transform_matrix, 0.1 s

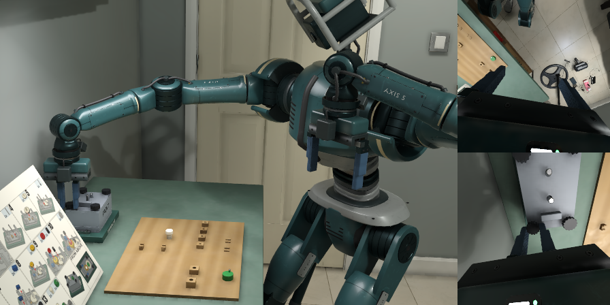R 618 -378 99, 0 -1 -100, -83 56 -1, 23. L 308 249 314, 0 0 -100, 0 100 0, 110. Base. Camera 1094 943 671, -58 -76 -30, -80 59 3
right matrix: -0.557 -0.830 -0.001 0.618 -0.830 0.557 -0.011 -0.378 0.009 -0.005 -1.000 0.099; gripper: 0.023
left matrix: -1.000 -0.001 -0.001 0.308 -0.001 1.000 0.000 0.249 0.001 0.000 -1.000 0.314; gripper: 0.110
base: 0.000 0.000 0.000

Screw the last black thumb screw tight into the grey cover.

right matrix: -0.882 -0.471 -0.001 0.620 -0.471 0.882 -0.009 -0.380 0.005 -0.007 -1.000 0.099; gripper: 0.017
left matrix: -1.000 0.000 0.000 0.308 0.000 1.000 0.000 0.249 0.000 0.000 -1.000 0.314
